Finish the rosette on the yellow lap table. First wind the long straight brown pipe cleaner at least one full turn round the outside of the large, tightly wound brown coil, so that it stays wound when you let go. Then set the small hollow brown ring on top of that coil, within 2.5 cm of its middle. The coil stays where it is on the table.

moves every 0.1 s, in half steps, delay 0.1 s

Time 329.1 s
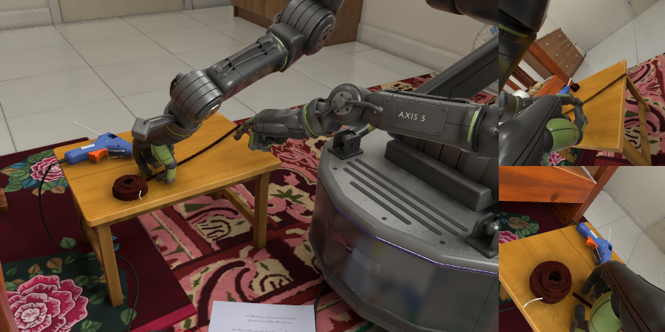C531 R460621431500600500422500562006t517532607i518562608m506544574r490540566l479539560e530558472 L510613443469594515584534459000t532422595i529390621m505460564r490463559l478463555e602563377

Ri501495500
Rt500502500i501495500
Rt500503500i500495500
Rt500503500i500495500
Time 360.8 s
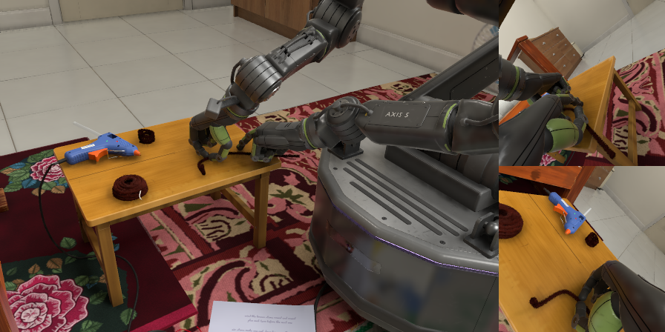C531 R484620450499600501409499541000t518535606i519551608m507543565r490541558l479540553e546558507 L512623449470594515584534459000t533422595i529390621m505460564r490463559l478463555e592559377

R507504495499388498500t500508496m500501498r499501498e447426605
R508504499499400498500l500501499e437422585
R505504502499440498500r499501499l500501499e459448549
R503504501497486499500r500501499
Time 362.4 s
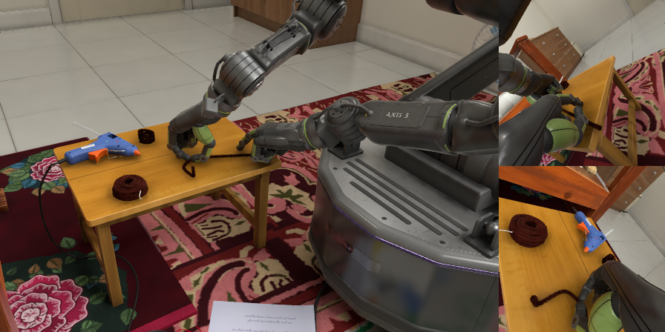C531 R475620448500600500406500533000t518534607i519550608m507544563r490543556l478542551e540558502 L512623449470594515585534459000t533422594i528390621m505460564r490463559l478463555e592559377

R500502500500500500500
Li499500500
hold
hold
R500502500
Lt501501502
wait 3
Rt500507496i501495496m500500501r500500501l500500501 Lt500500501
Rt500502498i500503498m500500502r500497503 Li501500500
Rt500498500i499511500m499499507r500497505l501497505
Rt500496500i499512500r500498508l501498505 Lt500501500
Ri499510501
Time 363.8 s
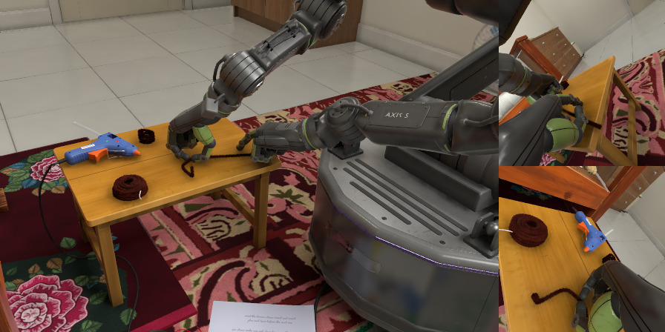C531 R475621448500600500406500533002t518534606i519557607m506544568r490540560l478540554e541558502 L512623449470594515585534459000t533422595i529390621m505460564r490463559l478463555e592559377

Rt499497500i499504500m500500502r500500504l500500502 Li500501501
Rt500499500m500500504r500500502l500500502
Ri500499500m500500504
R503496501500510500500t500501500m500500502l500500502 Li500499500
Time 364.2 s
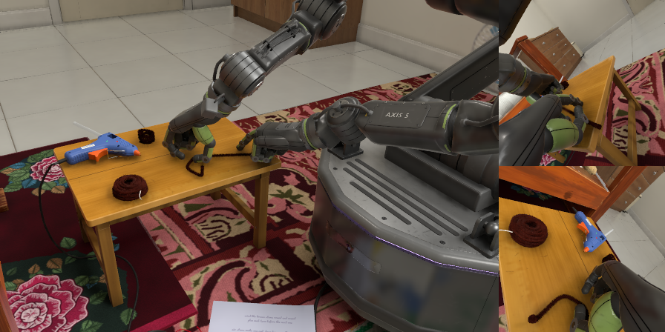C531 R475621448500600500406500533008t517530606i518564608m506543571r490540565l478539557e540558502 L512623449470594515584534459000t533422595i529390622m505460564r490463559l478463555e592559377

R505490502500522500500m500500501
R510488503500542500500l501500501 Li500499499
R517490504500562500500
R523494504500578500500 Li500501500
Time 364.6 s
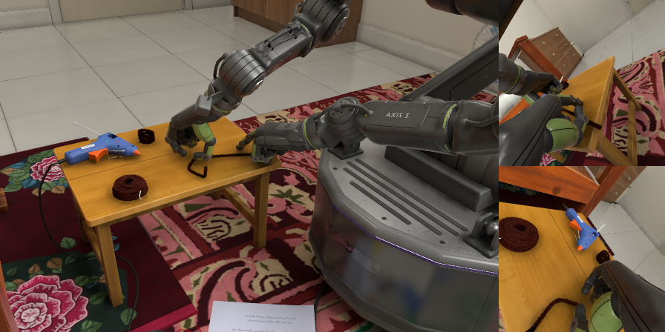C531 R476619448500600500413500549007t517531606i518563608m506543574r490540566l478539559e542560498 L512623449470594515584534459000t533422595i529389621m505460564r490463559l478463555e592559377

R526500505501586502500e511514418 Lt500501500
R527504504500586500500e504508419
R526506505500582500500e501504426
R519510503500564500500 Lt500500501
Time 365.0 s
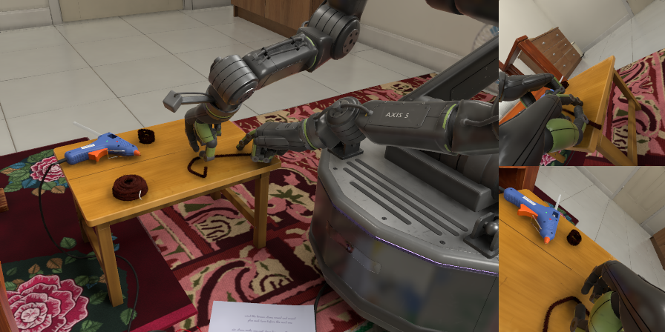C531 R481618449500600500456500590007t517531606i518563608m506543574r490540566l479540559e545563481 L512623449470594515584534459000t533422594i529389621m505460564r490463559l478463555e592559377

R513514501500544500500
R507516502500524500500
R503514501
R500510500
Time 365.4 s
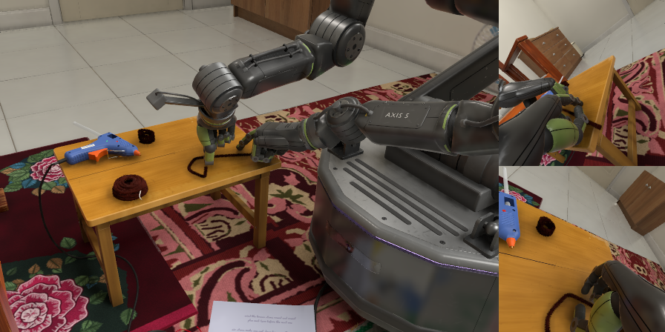C531 R484620449500600500491500600007t517531606i518563608m506543574r490540566l479540559e545563472 L512623449470594515584534459000t533422595i529389621m505460564r490463559l478463555e592559377

R500506500
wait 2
Rt500504500i500496501
hold
Rt500504500i500496500
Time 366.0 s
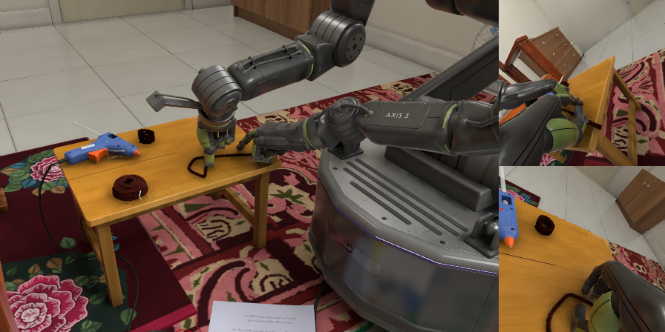C531 R484621450499600500491500600004t517533606i518561608m506543574r490540566l479540559e545563472 L512623449470594515584534459000t533422595i529389621m505460564r490463559l478463555e592559377

Ri500495500 Lt499500500
Rt500502500
Ri500496500
Rt500496500i500496501
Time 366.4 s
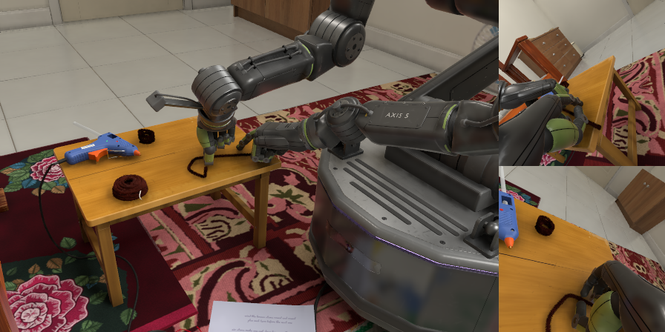C531 R484621450499600500491500600000t517536606i519557607m506543574r490540566l479540559e545563472 L512623449470594515584534459000t532422594i529389621m505460564r490463559l478463555e592559377

Ri500496501
Ri500496500 Lt500501500
Ri500495500
Ri500496499 Lt501501500
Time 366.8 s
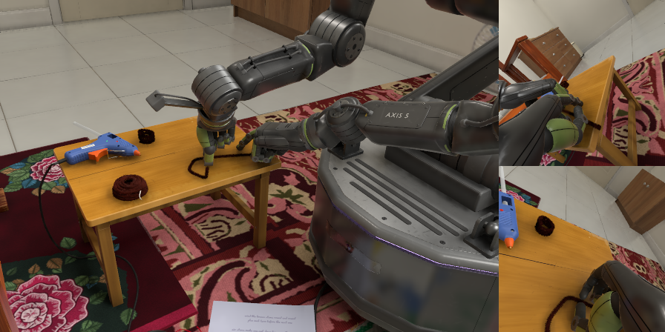C531 R484621450499600500491500600001t517533606i519554608m506543574r490540566l479540559e545563472 L512623449470594515584534459000t532422594i529389621m505460564r490463559l478463555e592559377

Ri500496499
Ri500500501 Lt501500501
Rt500503499i500498499r500500499
Rt501506498i501496498m500500497r500500497l500500497
Rt501508497i501494497 Li499501500
R500504500499494498500m500500497r500500497
